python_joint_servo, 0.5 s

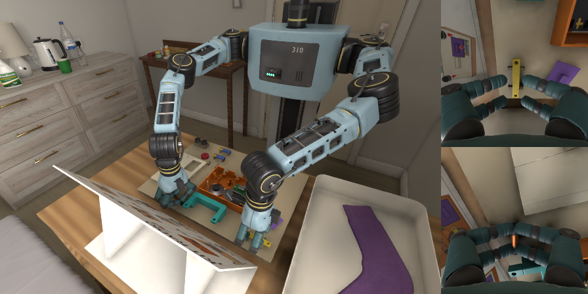R joints 86 15 -112 50 -78 70 50, 598 -145 9, 0 0 -100, -96 28 0, 0, tips 19 -8 107, 19 8 107, -19 8 107, -19 -8 107. L joints 89 13 -112 51 104 -72 36, 599 126 36, 0 0 -100, -100 0 0, 19, tips 19 18 109, 19 -17 109, -19 -18 109, -19 18 109. Torso joints 629. Base. Camera 914 242 563, -67 -45 -59, -53 85 -4
right.servo_j([1.507, 0.262, -1.957, 0.880, -1.361, 1.222, 0.876])
right.gripper.move(0.000)
right.move_thumb(0.019, -0.008, 0.107)
right.move_index(0.019, 0.008, 0.107)
right.move_middle(-0.019, 0.008, 0.107)
right.move_ring(-0.019, -0.008, 0.107)
left.servo_j([1.559, 0.233, -1.955, 0.892, 1.809, -1.265, 0.623])
left.gripper.move(0.019)
left.move_thumb(0.019, 0.018, 0.109)
left.move_index(0.019, -0.017, 0.109)
left.move_middle(-0.019, -0.018, 0.109)
left.move_ring(-0.019, 0.018, 0.109)
torso.move(0.629)
base.move(0.000, 0.000, 0.000)

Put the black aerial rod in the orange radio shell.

right.servo_j([1.644, 0.375, -1.991, 1.267, -1.378, 1.218, 1.026])
right.move_thumb(0.019, 0.001, 0.100)
right.move_index(0.019, -0.006, 0.095)
right.move_middle(-0.019, -0.006, 0.095)
right.move_ring(-0.019, 0.007, 0.094)
left.servo_j([1.554, 0.231, -1.956, 0.889, 1.807, -1.260, 0.623])
left.move_index(0.019, -0.018, 0.109)
torso.move(0.633)
